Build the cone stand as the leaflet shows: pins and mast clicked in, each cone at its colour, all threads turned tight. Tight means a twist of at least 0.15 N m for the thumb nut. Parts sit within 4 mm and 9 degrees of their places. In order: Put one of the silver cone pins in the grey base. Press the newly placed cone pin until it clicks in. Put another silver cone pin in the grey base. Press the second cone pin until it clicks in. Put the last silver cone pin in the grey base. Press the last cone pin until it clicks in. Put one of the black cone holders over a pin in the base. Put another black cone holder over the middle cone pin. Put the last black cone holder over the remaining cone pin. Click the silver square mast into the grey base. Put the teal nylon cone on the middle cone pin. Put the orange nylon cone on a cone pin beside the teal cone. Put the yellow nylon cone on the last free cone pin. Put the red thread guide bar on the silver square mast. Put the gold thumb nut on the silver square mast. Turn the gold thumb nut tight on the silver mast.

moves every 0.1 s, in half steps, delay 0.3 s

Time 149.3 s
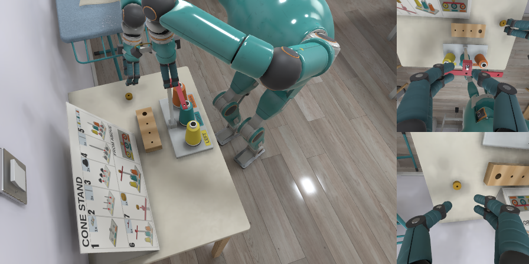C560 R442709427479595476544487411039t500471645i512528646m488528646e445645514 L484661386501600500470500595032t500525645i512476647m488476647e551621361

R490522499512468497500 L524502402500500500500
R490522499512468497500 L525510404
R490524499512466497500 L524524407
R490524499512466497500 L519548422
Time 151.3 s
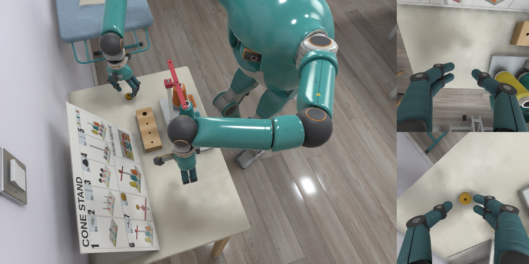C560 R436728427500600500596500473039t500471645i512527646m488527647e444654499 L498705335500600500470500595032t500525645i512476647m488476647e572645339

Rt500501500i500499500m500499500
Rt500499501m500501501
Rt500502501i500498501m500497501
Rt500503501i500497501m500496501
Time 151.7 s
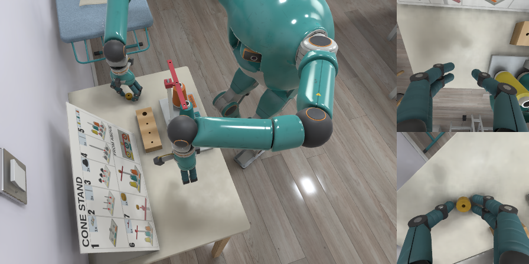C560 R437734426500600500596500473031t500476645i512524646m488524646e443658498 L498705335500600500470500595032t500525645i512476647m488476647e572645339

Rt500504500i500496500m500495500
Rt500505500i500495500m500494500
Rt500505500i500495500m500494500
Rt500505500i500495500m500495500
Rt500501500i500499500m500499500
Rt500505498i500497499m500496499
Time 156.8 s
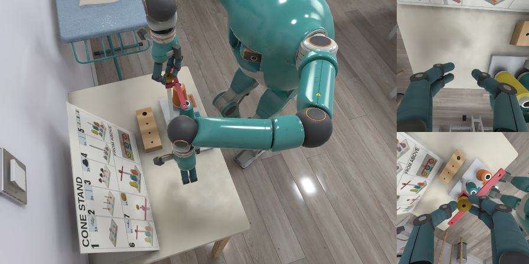C560 R483663391499600499551501586019t500482645i512518646m488518646e468625462 L498705335500600500470500595032t500525645i512476647m488476647e572645339

R500508500
R500508500
R500510500
R500510500
R500508500t500509497i500493497m500493498
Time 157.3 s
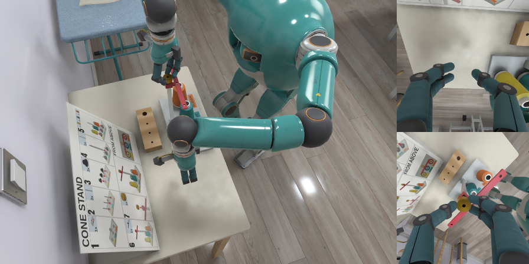C560 R483664391499600499551501586019t500482645i512518646m488518646e467626462 L498705335500600500470500595032t500525645i512476647m488476647e572645339

R500500500t500510497i500492497m500492498
hold
Ri500493498
R500500500
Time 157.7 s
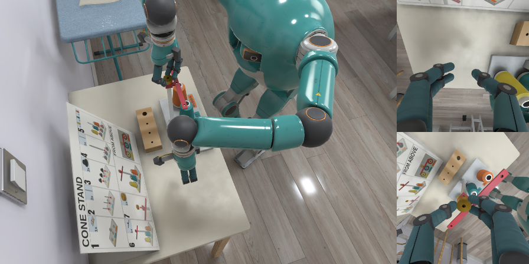C560 R483666391499600499551501586019t500482645i512518646m488518646e466626462 L498705335500600500470500595032t500525645i512476647m488476647e572645339

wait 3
R500502500
hold
hold
R499504498
R500502500
R500500500
R498500501
R500498500
R501496502
R503498501
R503500501
R503502501
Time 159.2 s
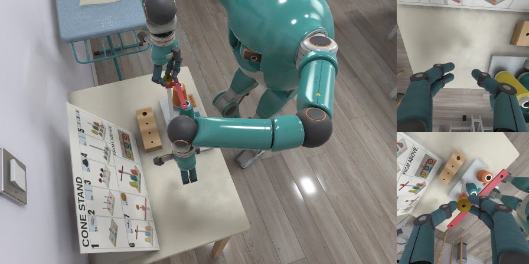C560 R483665392499600499551501586019t500481646i512518646m488518647e467626462 L498705335500600500470500595032t500525645i512476647m488476647e572645339

R500504500t500509496i500494498m500494498
R503506501t500510496i500493498m500493498
R503506501t500511496
R500506500
hold
R500504500
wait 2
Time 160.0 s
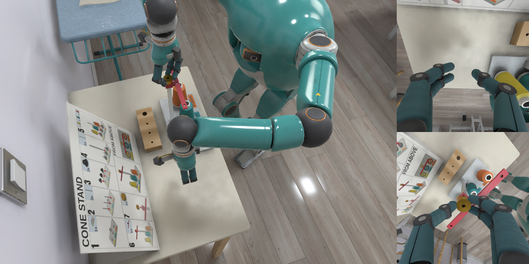C560 R483665392499600499551501586019t500481645i512517646m488517646e466627462 L498705335500600500470500595032t500525645i512476647m488476647e572645339

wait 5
R500502500
R500504500
hold
hold
R502500499
R501500497
R501500497
R501498497
R499498498
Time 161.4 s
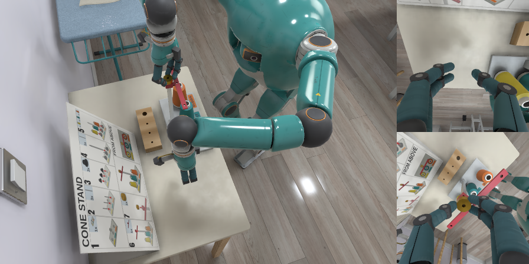C560 R483665391499600499551501586019t500482645i512518646m488518647e467627462 L498705335500600500470500595032t500525645i512476647m488476647e572645339

R498500501
R500502500
R500504500t500509497
hold
R499504498t500510496m500492497
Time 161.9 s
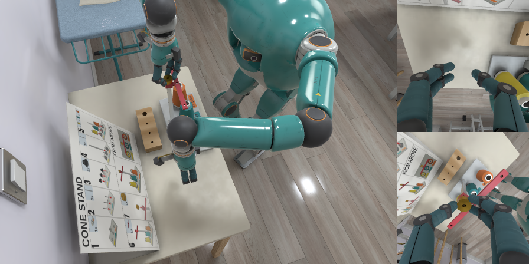C560 R483665391499600499551501586019t500482645i512518646m488518647e467627462 L498705335500600500470500595032t500525645i512476647m488476647e572645339

Ri500492497
R496500500
hold
R497500499
R497498502
hold
R498500501
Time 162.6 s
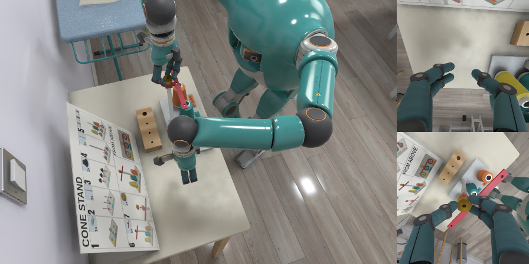C560 R482665391499600499551501586019t500482645i512518646m488518647e466627462 L498705335500600500470500595032t500525645i512476647m488476647e572645339

R499502503
R499504503
R498506501
hold
R498504504
R498502504
R499500503
R500502500
R500504500
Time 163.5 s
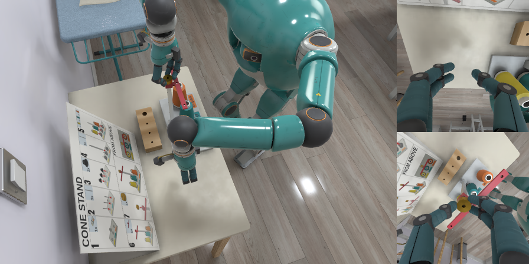C560 R482665392499600499551502586019t500482645i512517646m488518646e466627462 L498705335500600500470500595032t500525645i512476647m488476647e572645339

hold
R500506500
R499504503
R502502503
R503502501
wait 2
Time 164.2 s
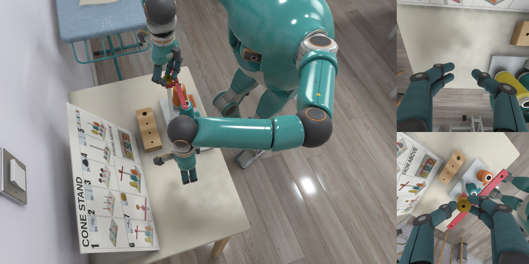C560 R483666392499600499551501586019t500481645i512517646m488518646e466627462 L498705335500600500470500595032t500525645i512476647m488476647e572645339

hold
R502504499
R503502501
R503500501
hold
R502502499
hold
R502504499
hold
R503502498
R503500498
R502500499
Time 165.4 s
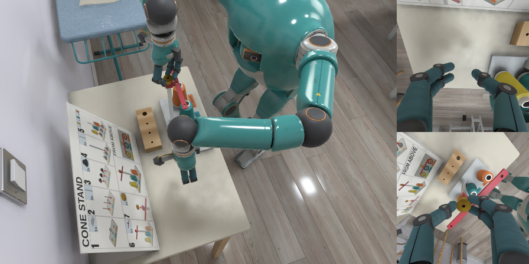C560 R483665391499600499551501586019t500481645i512517646m488517646e466627462 L498705335500600500470500595032t500525645i512476647m488476647e572645339

R502502499
R500504500
hold
R502504499
R501502494
R501500497
R500502500
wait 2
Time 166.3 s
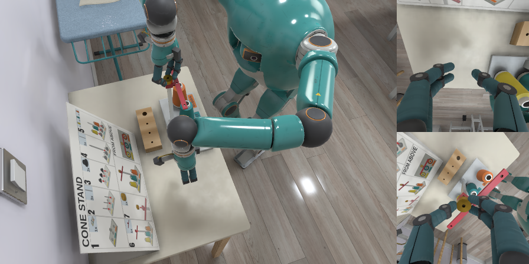C560 R483666391499600499551501586019t500482645i512518646m488518646e467627461 L498705335500600500470500595032t500525645i512476647m488476647e572645339

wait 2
R500500496
hold
R500498496
R497496495
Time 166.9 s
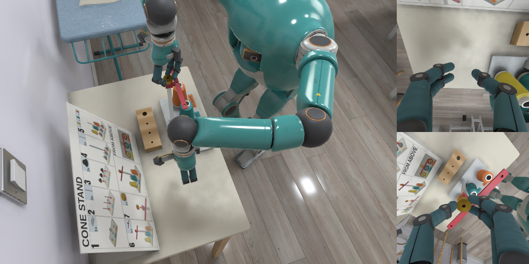C560 R483666391499600499551501586019t500482645i512518646m488518646e466627462 L498705335500600500470500595032t500525645i512476647m488476647e572645339

R499498498
R500500500
R499502498
R499504498t500506498i500494498m500493498
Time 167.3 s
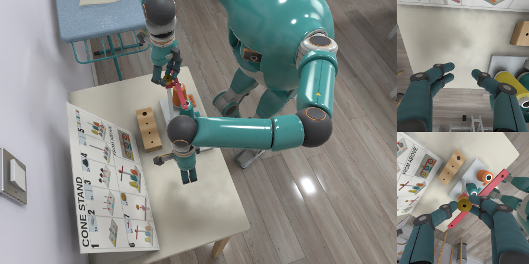C560 R482665391499600499551501586019t500483645i512519646m488519647e467627461 L498705335500600500470500595032t500525645i512476647m488476647e572645339

R500506500i500493498
R499504498t500508497m500492498
R495502496t500509497i500492498m500491498
R496500498t500510497
R498500501m500490497
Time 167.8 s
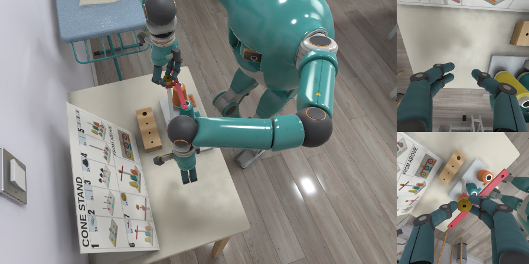C560 R482666391499600499551501586019t500482645i512518646m488519646e466627461 L498705335500600500470500595032t500525645i512476647m488476647e572645339

R498502501
R500504500
hold
R498506501
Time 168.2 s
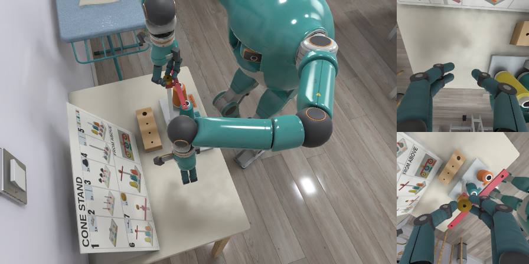C560 R482665391499600499551501586019t500482645i512518646m488519647e466627461 L498705335500600500470500595032t500525645i512476647m488476647e572645339

R497504499
R496502500
R494502502
R494500502
R497498502
R498500504
R499502503
R498504501
hold
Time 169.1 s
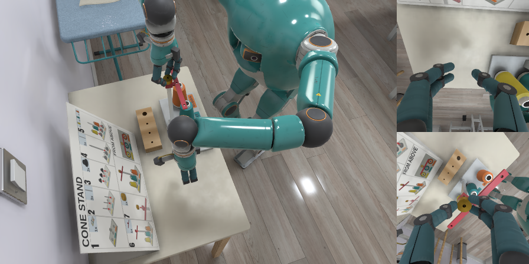C560 R482665391500600499551501586019t500482645i512518646m488518647e466628462 L498705335500600500470500595032t500525645i512476647m488476647e572645339

R497504502
hold
R496500505
R498502504
R499502503
R501504502
hold
R498504501
R499504503
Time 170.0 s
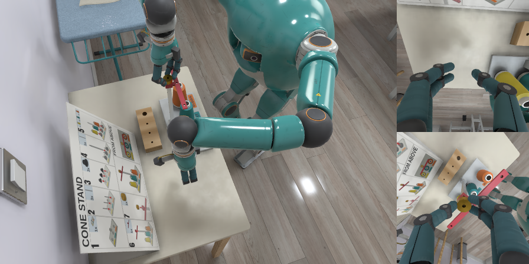C560 R482665392499600499551502586019t500482646i512517646m488518646e466628462 L498705335500600500470500595032t500525645i512476647m488476647e572645339

R500502504
hold
R501502502
hold
R501504502
hold
R502502503
R502500503
R501500502
R500502500
R500504500
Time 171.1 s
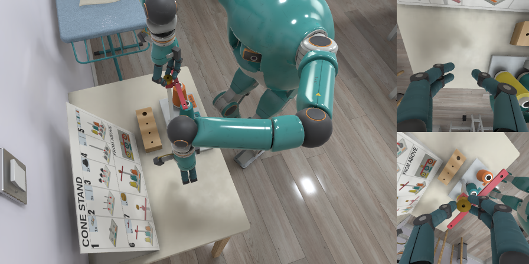C560 R483665392499600499551502586019t500481646i512517646m488517646e466628462 L498705335500600500470500595032t500525645i512476647m488476647e572645339

R501504502
hold
R502502503t500511495i500494498m500493498
R504500502
R503500501
R502502499
hold
R501504502
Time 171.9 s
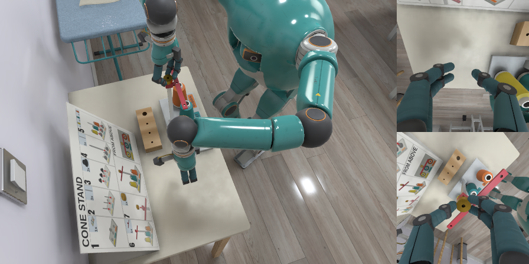C560 R483665392499600499551501586019t500481645i512517646m488517646e466628462 L498705335500600500470500595032t500525645i512476647m488476647e572645339

hold
R506502501
R503500501
R502500499
R502502499
hold
R500504500
R502504499
R503500498
hold
R502502499
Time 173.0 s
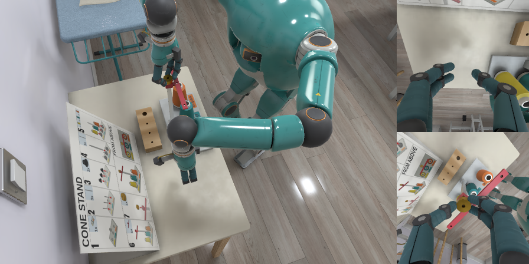C560 R483666392499600499551501586019t500481645i512517646m488517646e466628461 L498705335500600500470500595032t500525645i512476647m488476647e572645339

R500502500
hold
R500504500
R502502499
R502500496
hold
R502500499
R500502500
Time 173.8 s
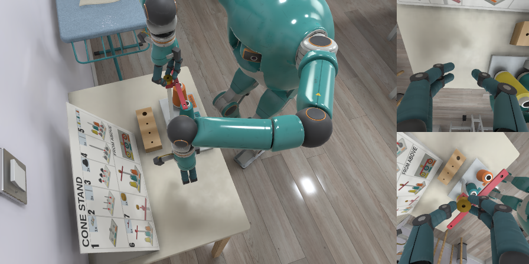C560 R483666392499600499551501586019t500481645i512517646m488517646e466628461 L498705335500600500470500595032t500525645i512476647m488476647e572645339

hold
R502504499
R502502496
R502500496
R501500497
R499502498
hold
